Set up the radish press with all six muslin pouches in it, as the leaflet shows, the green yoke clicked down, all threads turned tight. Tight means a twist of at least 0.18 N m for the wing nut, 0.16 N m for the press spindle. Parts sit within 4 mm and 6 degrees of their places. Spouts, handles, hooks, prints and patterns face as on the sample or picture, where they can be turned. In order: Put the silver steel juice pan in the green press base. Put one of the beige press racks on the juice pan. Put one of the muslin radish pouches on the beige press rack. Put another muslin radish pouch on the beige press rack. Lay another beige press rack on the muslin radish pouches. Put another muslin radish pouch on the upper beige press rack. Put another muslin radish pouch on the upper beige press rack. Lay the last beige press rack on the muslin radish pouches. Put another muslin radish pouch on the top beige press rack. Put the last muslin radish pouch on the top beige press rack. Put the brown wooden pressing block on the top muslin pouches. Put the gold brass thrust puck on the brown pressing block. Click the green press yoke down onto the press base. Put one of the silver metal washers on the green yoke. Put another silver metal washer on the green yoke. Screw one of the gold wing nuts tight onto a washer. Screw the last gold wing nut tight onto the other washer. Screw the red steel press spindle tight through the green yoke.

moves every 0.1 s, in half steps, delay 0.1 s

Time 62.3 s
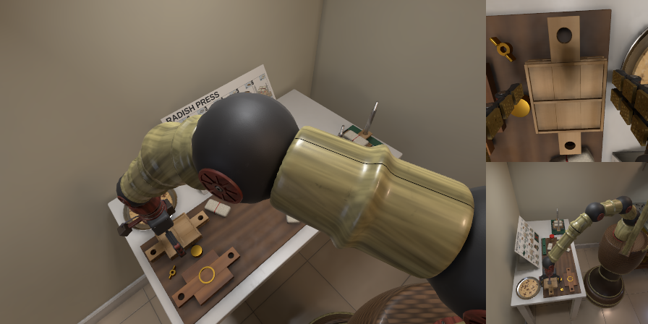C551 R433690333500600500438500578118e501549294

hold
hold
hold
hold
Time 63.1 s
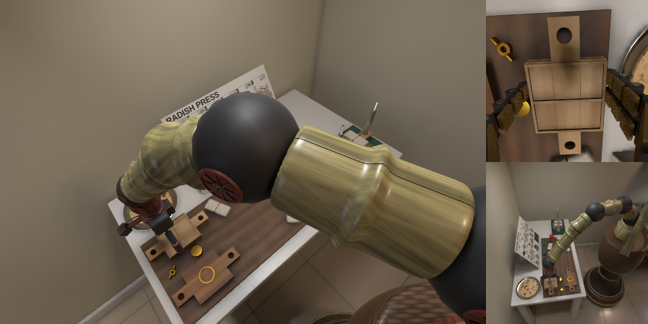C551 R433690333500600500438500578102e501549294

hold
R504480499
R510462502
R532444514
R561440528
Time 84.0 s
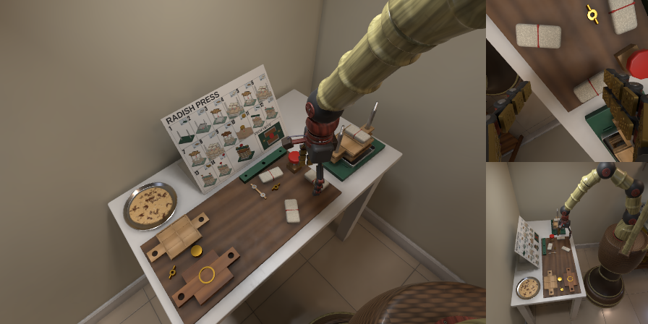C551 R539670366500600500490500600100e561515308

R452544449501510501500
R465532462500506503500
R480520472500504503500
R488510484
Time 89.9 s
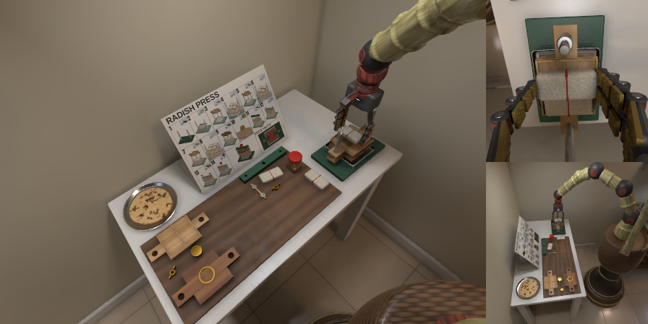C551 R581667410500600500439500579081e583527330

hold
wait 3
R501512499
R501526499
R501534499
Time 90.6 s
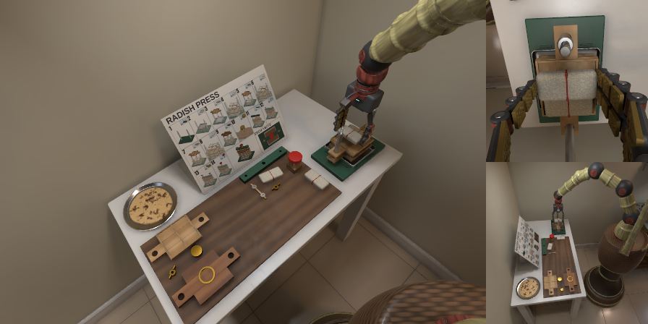C551 R581667410500600501439499579081e583528330

R501526501
R501520499
R503514497500500500511
hold
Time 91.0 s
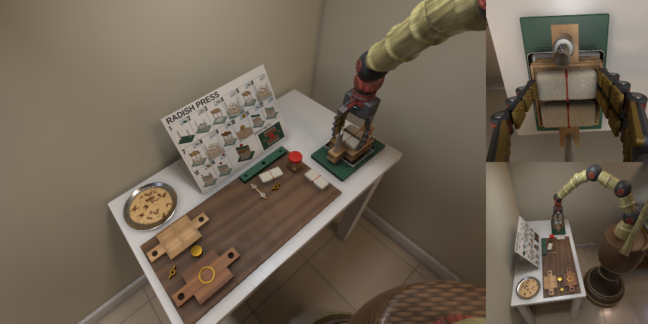C551 R581674410500600500439500579081e583532333

hold
R501498499
hold
hold
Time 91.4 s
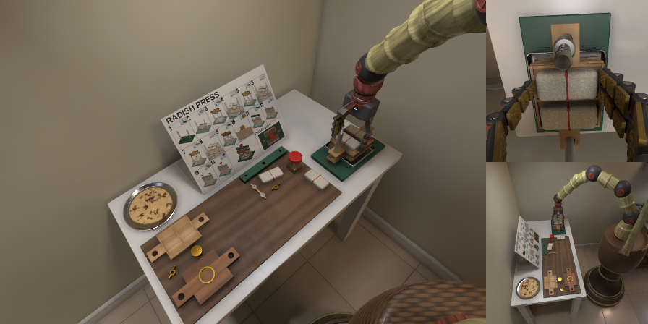C551 R581675410500600500439500579093e583533333

hold
hold
R499480496
R492464491500500500522
R470458482
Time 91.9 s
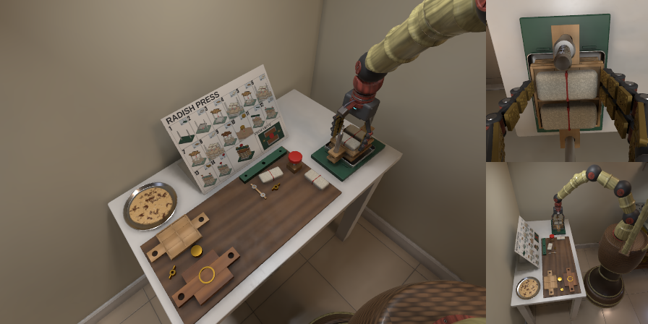C551 R580674410500600500439500579093e583532333

R443470468
R418488456
R404500450
R400508445
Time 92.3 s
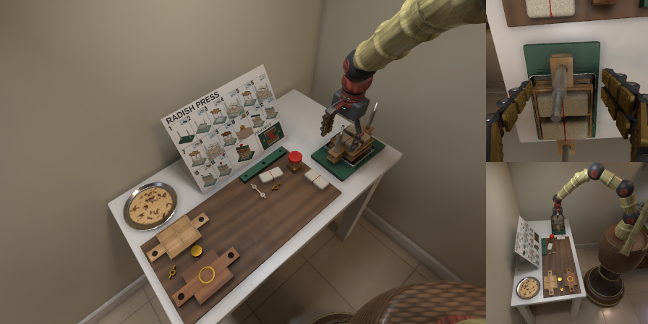C551 R568669403500600500439500579099e577526328

R400508442
R400506445
R400506445
R402506447500498503500
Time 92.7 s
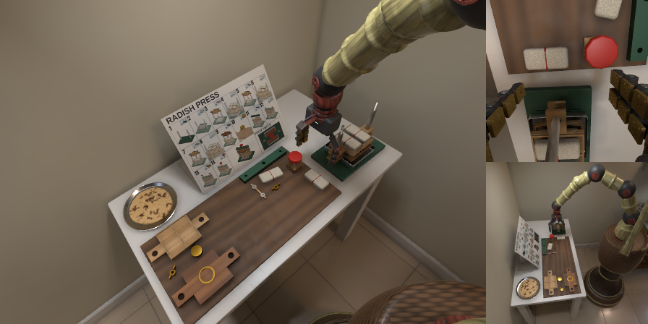C551 R547671392501600501439500579115e566524323

R400506445
R400506445
R400508445
R402508447
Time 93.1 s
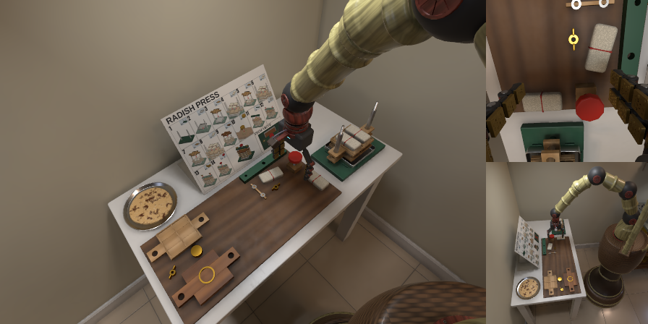C551 R526673382500600501439500579115e555524318

R402508444
R400506445
R400508445
R402506447499498501500
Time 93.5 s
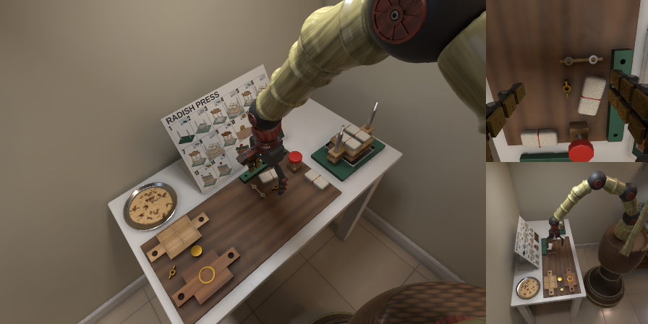C551 R505676371500600501439500579115e544525313

R400506445
R400506445
R400508445
R400506448
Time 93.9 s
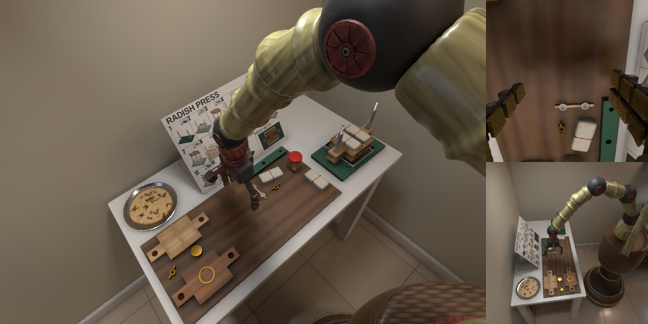C551 R485678360501600500438500578115e532528308

R402506447
R400504445
R400506445500498503500
R400506445
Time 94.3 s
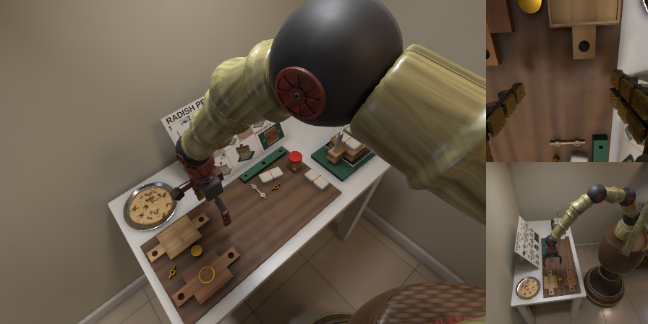C551 R464680349501600500438500578115e520533303

R402506447
R406506448
R413506453
R428504460
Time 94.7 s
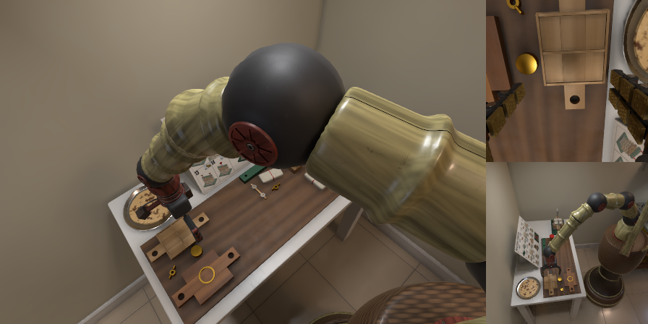C551 R444682339500600501437500578115e510539297

R447502470
R467498482
R482498487
R493496493
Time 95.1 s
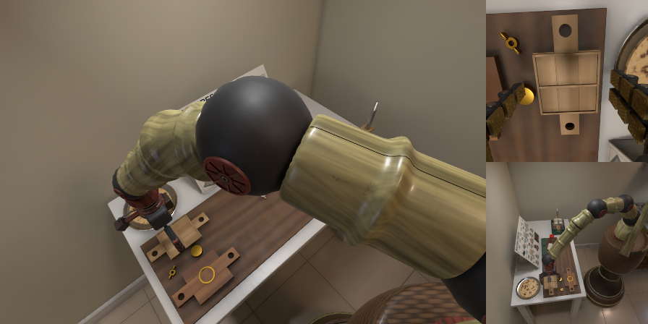C551 R433683333500600501437500578115e503544293

hold
hold
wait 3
R504496499
hold
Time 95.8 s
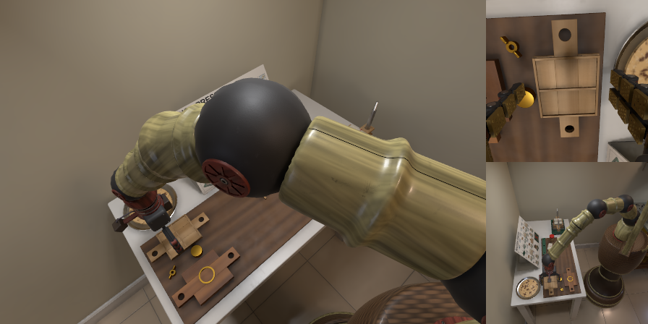C551 R433683333500600500437499578115e503544293

hold
hold
R501512499
R501530499
R503540497
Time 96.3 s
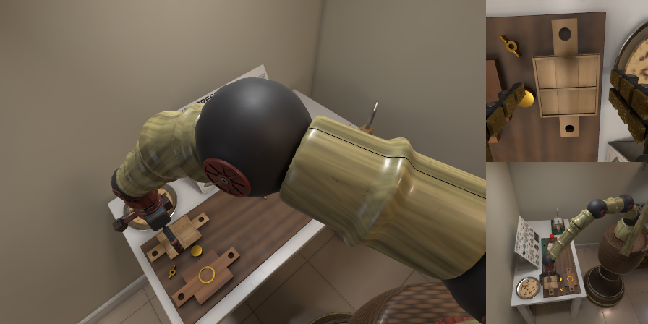C551 R433684333499600500437499578115e503545293

R501536499
R501526499
R503518497
R501506499
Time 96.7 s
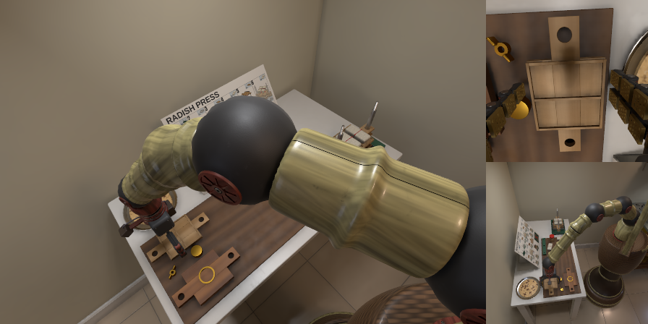C551 R433692333500600500437500578115e501550294

hold
hold
R503496497500500500474
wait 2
R501496499
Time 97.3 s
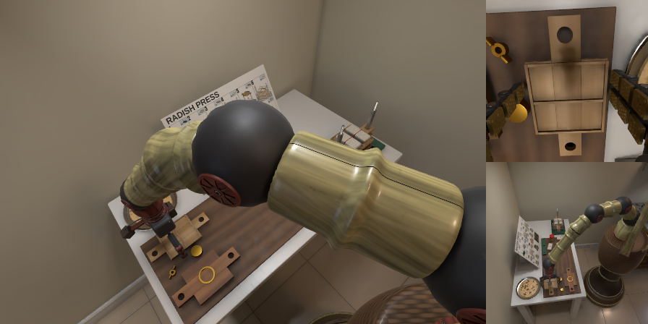C551 R433693333500600500437500578115e500551294

hold
hold
hold
hold
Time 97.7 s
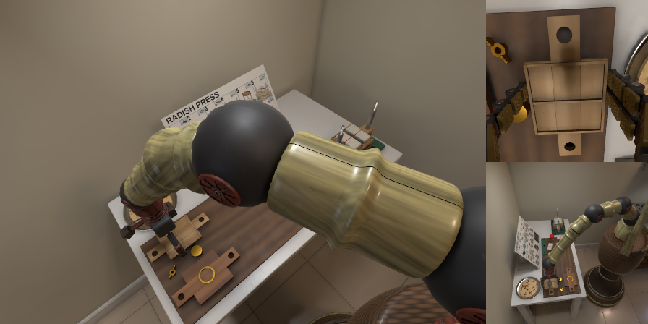C551 R433693333500600500437500578102e500551294

hold
hold
hold
hold
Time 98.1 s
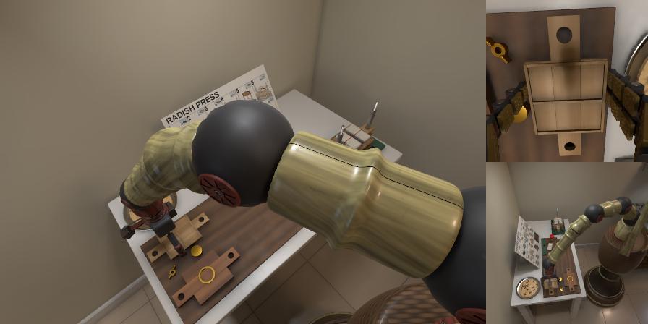C551 R433693333500600500437500578102e500551294

R504482499
R508464500
R528446512
R550438525
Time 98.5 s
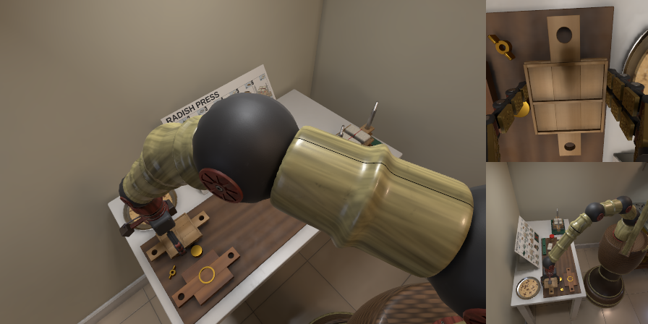C551 R434690333500600500437499578101e501549294

R576442538
R589450546
R596458548
R596460548
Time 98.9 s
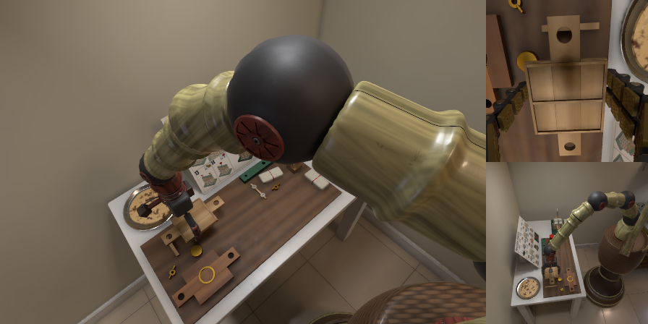C551 R449679342499600500437499578101e511538297

R596458548
R597458546
R597456546
R597458549501502499500
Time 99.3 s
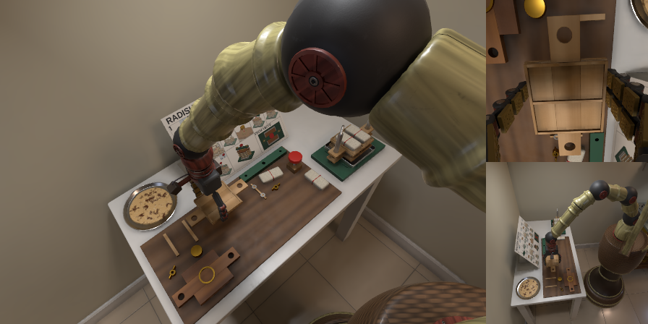C551 R468672351499600500437499578101e523528301

R597458549
R596458548
R596458548
R596458548
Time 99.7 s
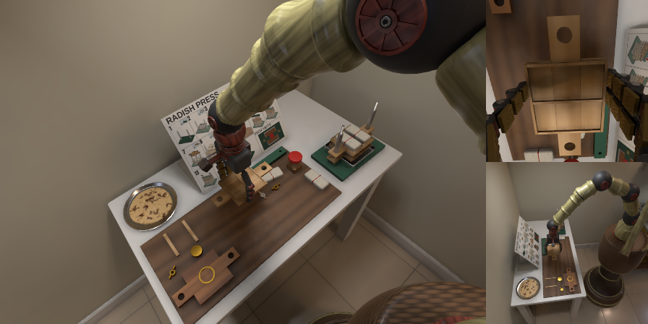C551 R488664362499600500438499578101e536521303

R596458548
R596458548
R596456548500502497500
R597456549
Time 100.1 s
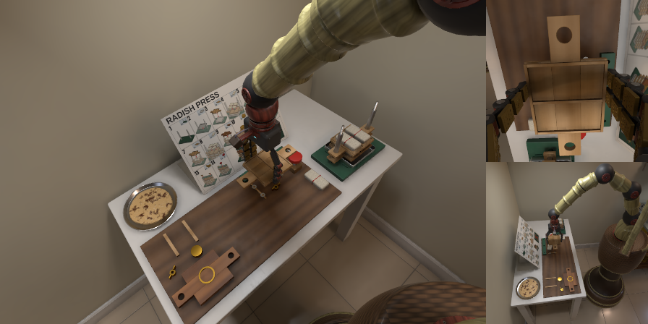C551 R507656372499600500438499579101e547515305

R597458549
R596458548
R597460546
R599464548
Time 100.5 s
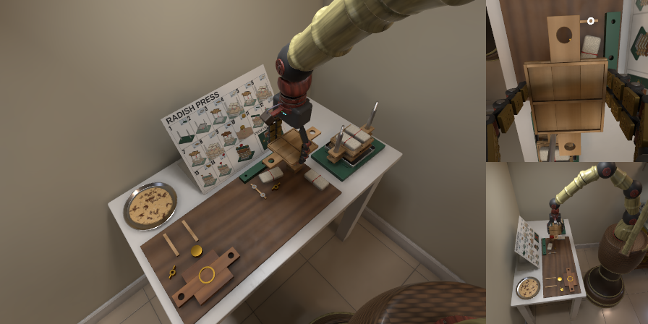C551 R526648382499600500439500579101e558511307

R600474549
R600482552
R600490552501502499500
R601494551
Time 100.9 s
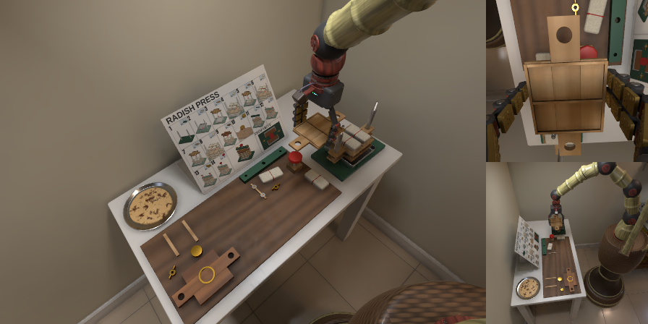C551 R546644393499600500439500579101e567510310

R603496549
R601494551
R597496546
R590498545
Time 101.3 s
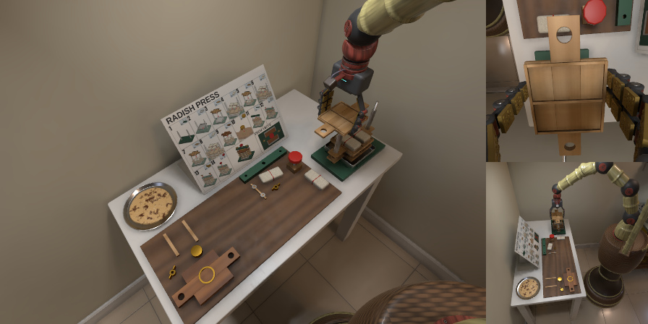C551 R567644403499600500439500580101e576513316

R574498535
R556498525
R535498514
R521496508
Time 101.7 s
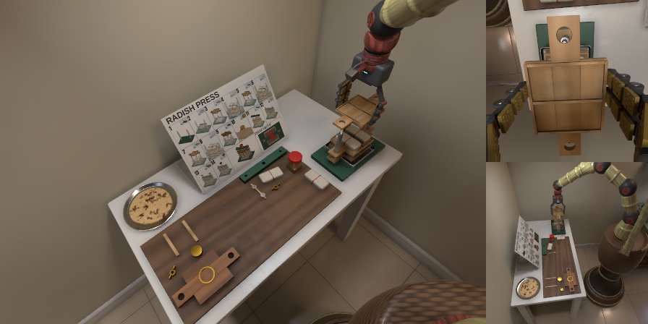C551 R581644410500600500439500580101e583516321

R508496503
hold
R501498499
hold
hold
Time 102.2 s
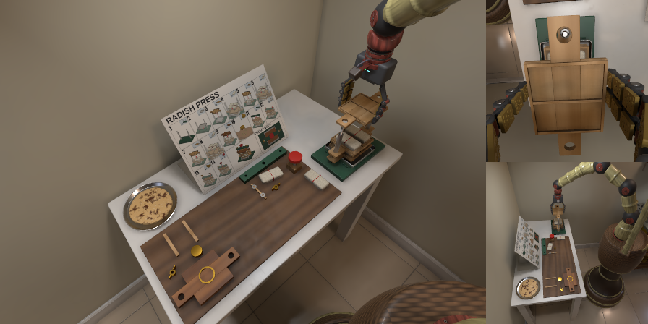C551 R582644411500600500439500580101e584517322

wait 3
R502514496
R500532497
R500546497
R503544500
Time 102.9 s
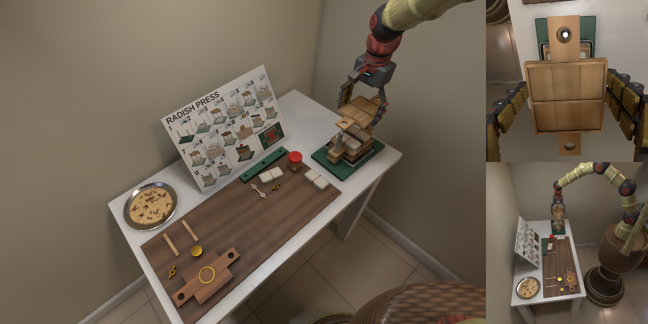C551 R582648411500600500439500580101e584519323

R503538497
R503528497
R501516499
R502512496
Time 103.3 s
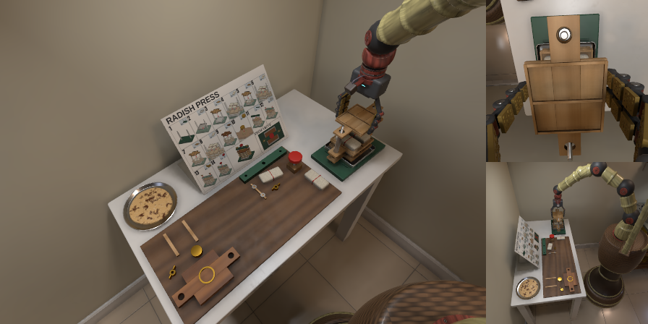C551 R582656411500600500439500580101e584523326

R502506496
hold
hold
R501512499
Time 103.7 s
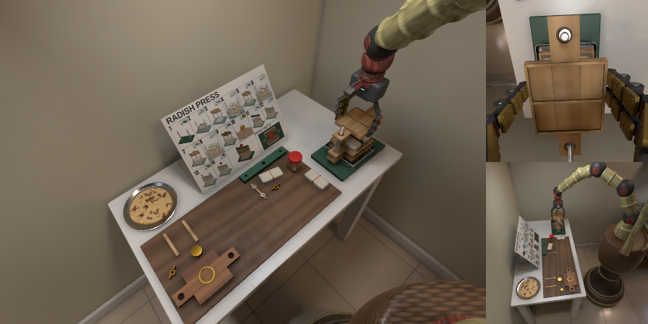C551 R582658411500600500439500580101e584524327

R501530499
R501548499
R503552500
R503546497
